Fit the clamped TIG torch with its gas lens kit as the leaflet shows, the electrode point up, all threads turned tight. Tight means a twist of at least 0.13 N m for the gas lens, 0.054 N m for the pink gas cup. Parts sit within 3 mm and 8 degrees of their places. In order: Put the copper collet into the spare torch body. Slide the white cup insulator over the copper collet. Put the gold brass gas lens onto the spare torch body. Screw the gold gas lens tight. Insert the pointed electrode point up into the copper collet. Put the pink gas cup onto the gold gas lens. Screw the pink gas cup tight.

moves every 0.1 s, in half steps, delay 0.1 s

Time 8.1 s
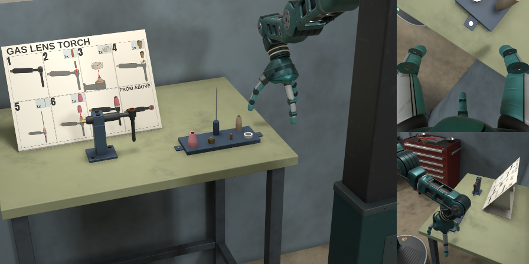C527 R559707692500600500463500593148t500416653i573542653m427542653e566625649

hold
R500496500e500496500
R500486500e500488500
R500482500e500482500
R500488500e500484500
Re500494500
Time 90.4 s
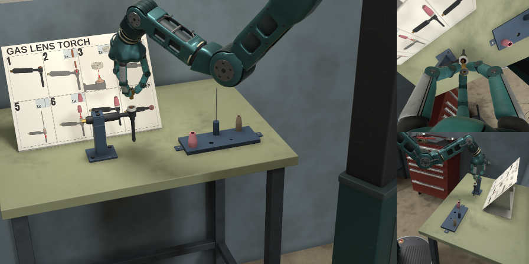C527 R454676660499600504573503432013t500487652i515509652m487508652e521641614

Ri482491490m518493491
Ri482491489m518493490
R500502500i482491490m518494490
R498512501499498498500i482491490m518494490
R496522499497498497500i482492490m518494490
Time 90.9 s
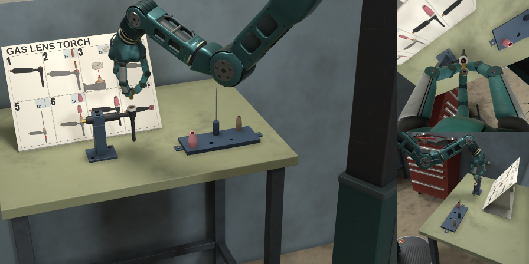C527 R453676660499600504573503432013t500487652i515508652m487508652e521641614

R494528502i482492490m518494491
R496528501i482492490m518494491
R500520500i482492490m518494491
R503510497i482492490m518494490
R504508499i482492490m518494490
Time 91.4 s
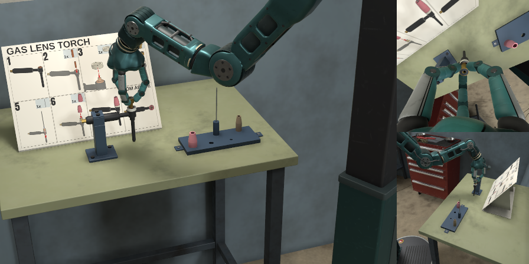C527 R453683660501600503574501433013t500487652i515508652m487508652e521641615

R502508499i481492490m518494490
R500508500i481492490m518494490
R500506500i481492490m518494490
R500504500i481492490m518494491
Ri481492490m518495491
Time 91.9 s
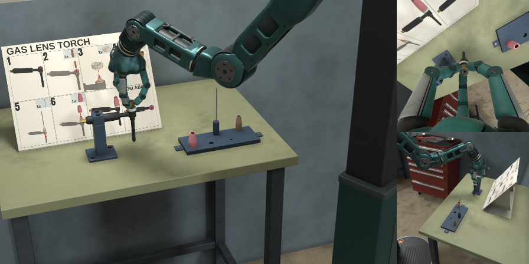C527 R453685660501600503574501433013t500487652i515509652m487508652e521642614

Ri481492490m518495491
Ri481492489m518495490
Ri481492489m518495490
Ri481492489m518495490
Ri481492490m518495491
Ri481492490m518495491
R500500500499504498500i481492490m519495491
R500500500499516498500i481492489m519495490
R500500500500532500500t501509495i481492489m519495490
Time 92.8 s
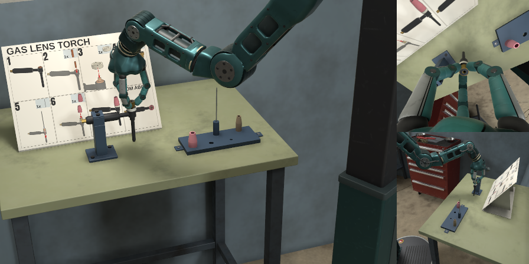C527 R453685660501600502572501431013t500487652i515508652m487508652e521642614

R500500500500556500500i481492489m519495490
R500500500500576500500i481492489m519495490
R500500500500584500500i481492490m519495491
R500500500500586500500i481492490m518495491
R500500500502584499500i481492490m518495491
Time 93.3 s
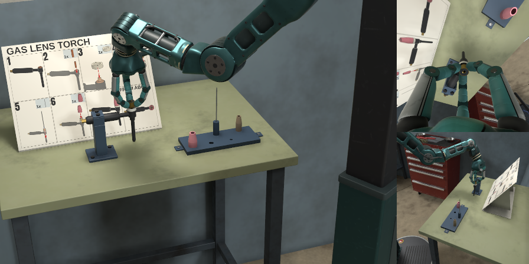C527 R453685660502600501518500402013t500487652i515508652m487508652e515637613

R499500498500584500500i481492490m518495491
R499500498500586500500i481492490m519495491
R497500499499584498500i481492490m519495491
R497500499499572498500i481492490m518495491
R497500499500558500500i481492490m518496491
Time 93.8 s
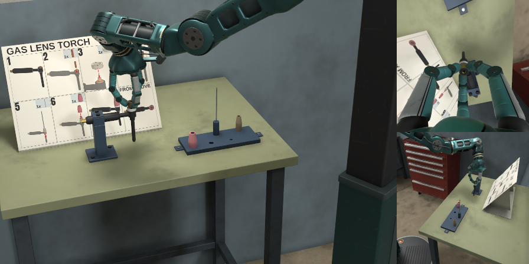C527 R454685660503600499443501418013t500487652i515508652m487507652e502622618

R497500499498534501500i481492490m518496491
Ri481492489m518496491
R497500499i481492489m518496491
Ri481492489m518496491
Ri481492490m518496491
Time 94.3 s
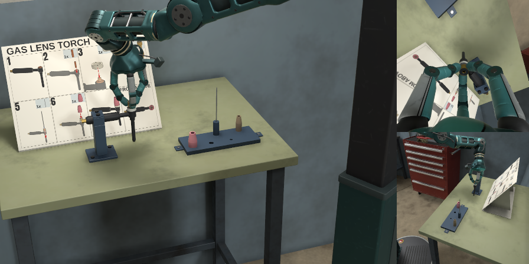C527 R454685660503600498427501431013t500487652i515508652m487508652e496610622

Rt500507497i485494493m513496494
Rt500502499i495498498m505499498
R497500499501496502500t500499500i501500500m499500500
R497502499501490502500t500499500m499501500
R497502499499482503500t500499500i501501500m498501500
R498500501497464503500t500498500i502501500m498501500
R500500500495444504500t500495500i504502500m496502500
